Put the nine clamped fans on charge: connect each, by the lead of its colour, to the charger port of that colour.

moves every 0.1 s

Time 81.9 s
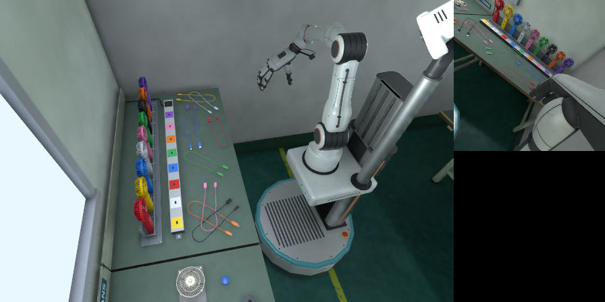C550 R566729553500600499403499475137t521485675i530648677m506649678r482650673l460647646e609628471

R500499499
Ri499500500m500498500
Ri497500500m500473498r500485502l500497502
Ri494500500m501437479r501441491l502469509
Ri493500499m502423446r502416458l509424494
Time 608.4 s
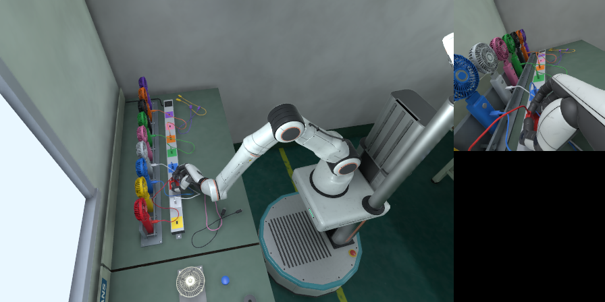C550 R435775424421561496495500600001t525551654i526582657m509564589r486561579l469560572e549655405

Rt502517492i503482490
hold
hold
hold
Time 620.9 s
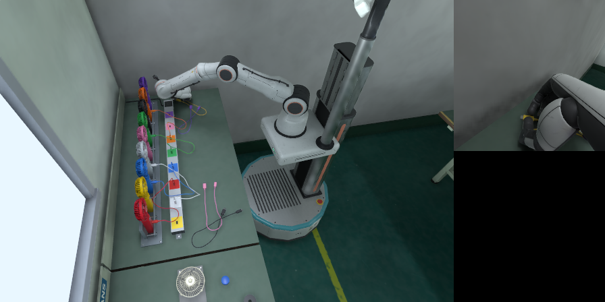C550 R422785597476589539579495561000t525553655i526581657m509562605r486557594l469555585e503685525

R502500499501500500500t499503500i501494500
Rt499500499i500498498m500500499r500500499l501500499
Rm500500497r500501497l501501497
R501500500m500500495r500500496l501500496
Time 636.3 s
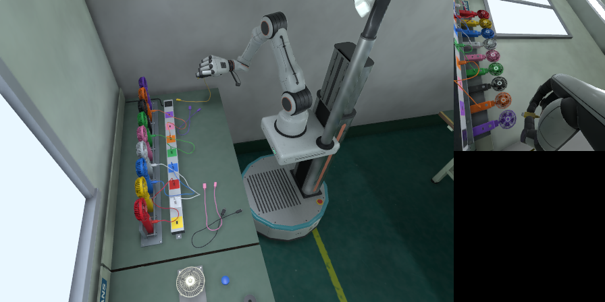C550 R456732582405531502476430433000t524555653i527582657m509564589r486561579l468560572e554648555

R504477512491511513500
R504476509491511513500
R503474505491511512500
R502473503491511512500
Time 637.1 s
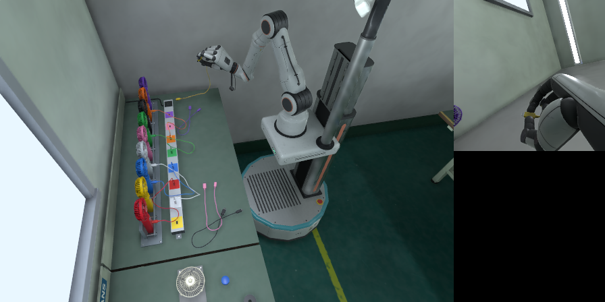C550 R459709589405503531486408464000t524555653i527582657m509564589r486561579l468560572e553643548

R499474493492510512500
R499474493492510512500
R498474492492510512500
R498474491492510512500
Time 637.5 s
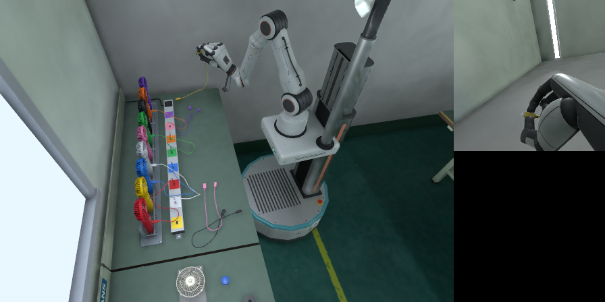C550 R460697587412493546496402478000t524555653i527582657m509564589r486561579l468560572e550639538

R498473490491511512500
R497470490491511512500
R497465488491511512500
R497460486492511512500
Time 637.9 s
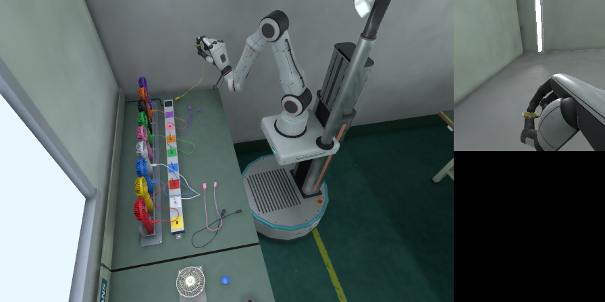C550 R461684585423487562510401492000t524555653i527582657m509564589r486561579l468560572e550635525

R498454484494508509500
R498448484497504506500
R499446485
R499447485500500501500
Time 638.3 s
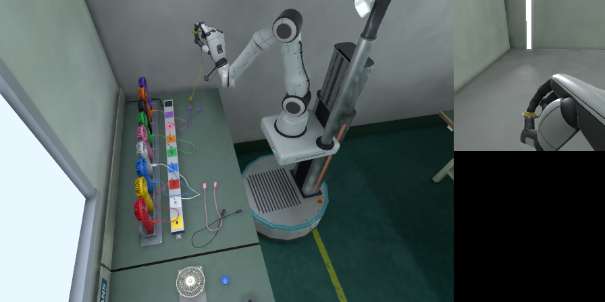C550 R460664579429484569519402497000t524555653i527582657m509564589r486561579l468560572e563628512

R499448485
R498452486
R498460488
R499470491
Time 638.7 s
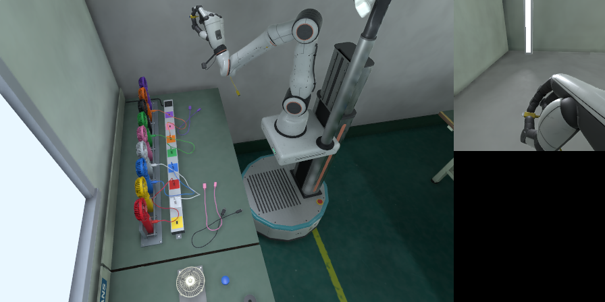C550 R460645574430484569519402497000t524555653i527582657m509564589r486561579l468560572e579625505

R500483495
R500493498
Rt502509496i501489495
Rt501505498i500493497
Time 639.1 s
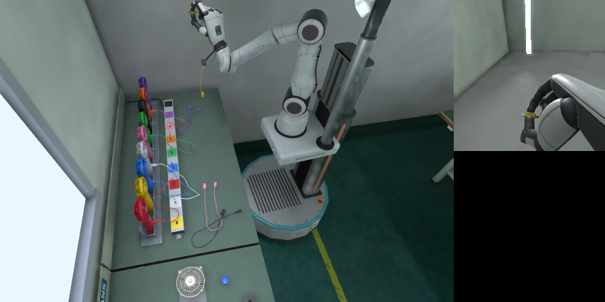C550 R460640572429484569519402497000t524554653i527582657m509564589r486561579l468560572e582625504

hold
hold
hold
R499500500
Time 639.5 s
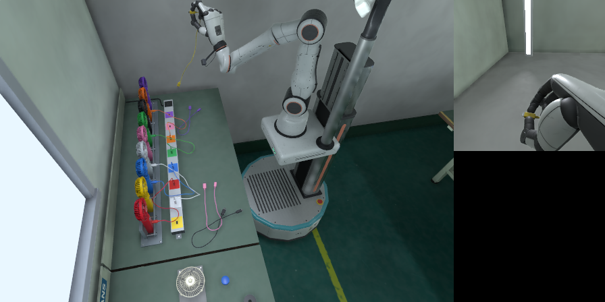C550 R459640572429484569519402497000t524554654i526582657m509564589r486561579l468560572e582625504

hold
hold
hold
hold
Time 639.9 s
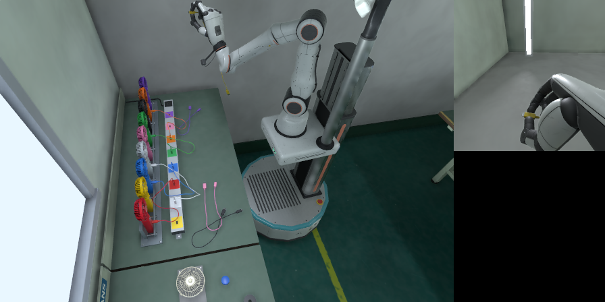C550 R459640572429484569519402497000t524554654i526582657m509564589r486561579l468560572e582625504

hold
hold
hold
hold
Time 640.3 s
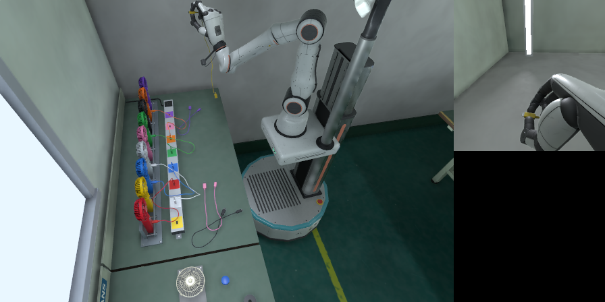C550 R459640572429484569519402497000t524554654i526582657m509564589r486561579l468560572e582625504

hold
hold
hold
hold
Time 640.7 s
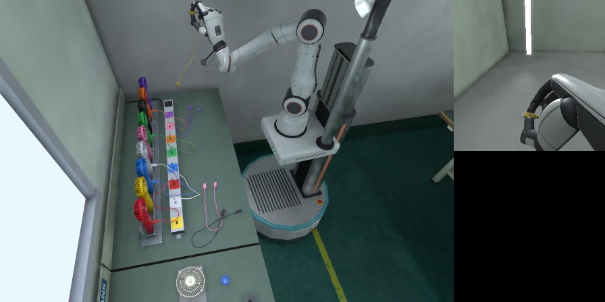C550 R459640572429484569519402497000t524554654i526582657m509564589r486561579l468560572e582625504

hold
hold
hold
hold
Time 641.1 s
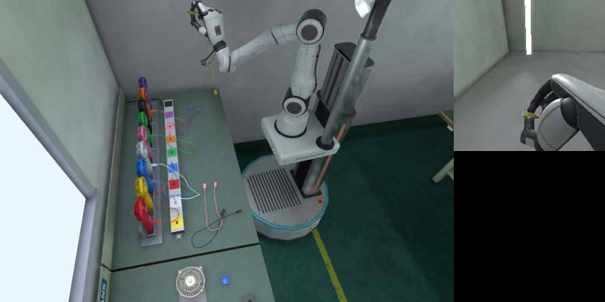C550 R459640572429484569519402497000t524554654i526582657m509564589r486561579l468560572e582625504

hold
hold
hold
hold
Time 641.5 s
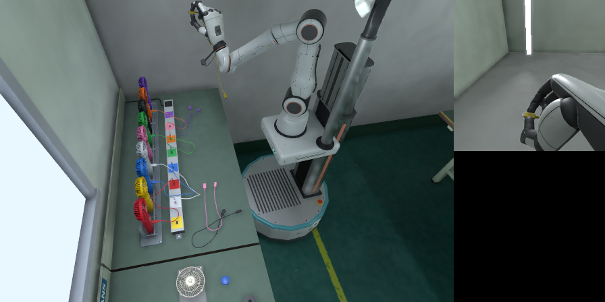C550 R459640572429484569519402497000t524554654i526582657m509564589r486561579l468560572e582625504

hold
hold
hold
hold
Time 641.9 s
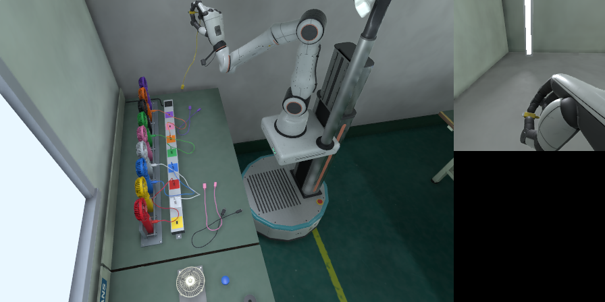C550 R459640572429484569519402497000t524554654i526582657m509564589r486561579l468560572e582625504

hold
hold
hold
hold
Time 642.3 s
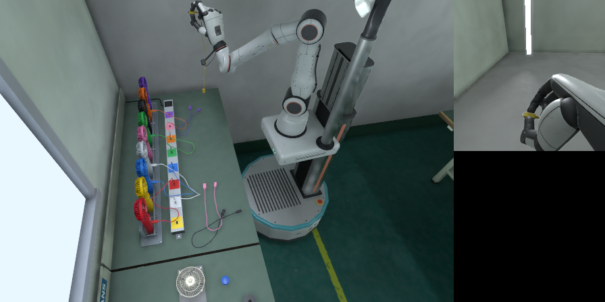C550 R459640572429484569519402497000t524554654i526582657m509564589r486561579l468560572e582625504

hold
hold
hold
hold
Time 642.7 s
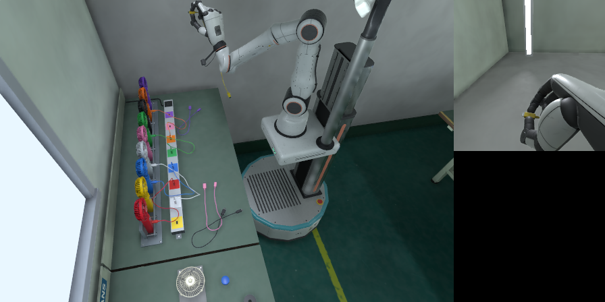C550 R459640572429484569519402497000t524554654i526582657m509564589r486561579l468560572e582625504

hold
Rt500506498i501493496
hold
hold
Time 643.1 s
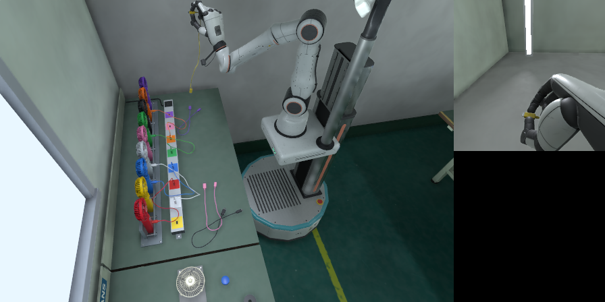C550 R459640572429484569519402497000t523553654i526582657m509564589r486561579l468560572e582625504

hold
hold
hold
hold
